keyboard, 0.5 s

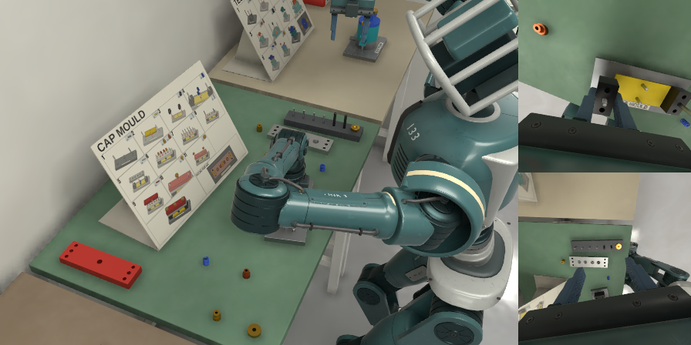R 247 745 1362, 0 100 0, 99 0 -15, 70. L 74 962 910, 0 100 0, 16 0 99, 29. Base. Camera 1046, 0 68 74, 100 -1 0

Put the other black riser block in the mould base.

L> f35 x29
